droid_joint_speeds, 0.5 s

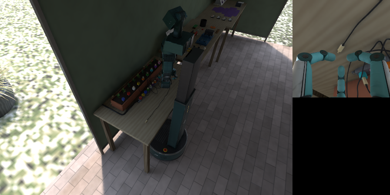R joints 61 0 109 -42 -104 -94, 165 -309 881, 4 -10 -99, 93 38 0, 32, tips 0 -25 136, 21 12 136, -21 12 136. Torso joints 762. Base. Camera -397 1081 2154, 37 -57 -73, -85 -53 -1

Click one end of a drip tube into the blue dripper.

[0.01, -0.08, -0.27, 0.05, 0.29, 0.21, 0.77, 0.000, 0.000, 0.000, 0.000, 0.000, 0.000, 0.000, 0.000, 0.000, 0.000, 0.000, 0.000, 0.000]
